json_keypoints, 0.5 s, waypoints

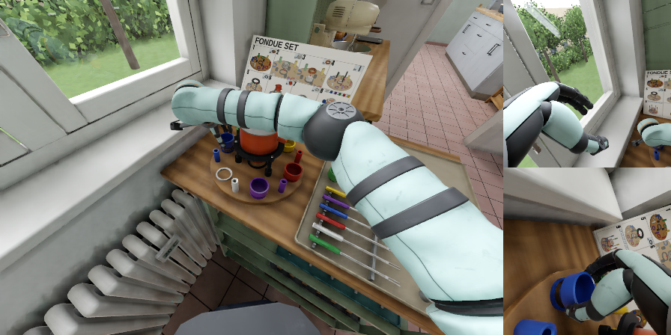R 638 22 62, -6 -25 -97, 97 -25 0, 45, tips 13 10 105, 17 67 105, 3 68 105. L 396 226 486, 36 -42 -83, -92 -33 -23, 45, tips 12 -10 104, 20 -67 105, 6 -68 105. Base. Head -6 36. Camera 199 -8 424, 64 -9 -76, -11 -99 3
{"right": {"points": [645.8, 51.8, 177.6, 607.0, 29.8, 61.6, 669.7, 13.5, 61.8], "thumb": [12.5, 10.0, 104.5], "index": [17.5, 67.2, 105.4], "middle": [3.4, 67.6, 105.3]}, "left": {"points": [353.2, 276.4, 585.9, 366.6, 215.7, 478.3, 425.8, 236.8, 493.1], "thumb": [12.1, -10.4, 104.4], "index": [19.9, -67.5, 105.4], "middle": [5.6, -67.7, 105.2]}, "base": [0.0, 0.0, 0.000], "head": [-0.111, 0.634]}

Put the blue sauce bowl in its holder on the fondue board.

{"right": {"points": [645.1, 50.0, 178.0, 613.3, 26.2, 62.0, 662.0, 13.5, 62.2], "thumb": [13.6, 28.7, 101.6], "index": [17.0, 54.2, 103.5], "middle": [3.7, 61.0, 104.2]}, "left": {"points": [353.2, 276.5, 585.9, 366.4, 215.8, 478.2, 425.9, 237.1, 493.1], "thumb": [12.2, -10.5, 104.5], "index": [19.6, -67.5, 105.4]}}
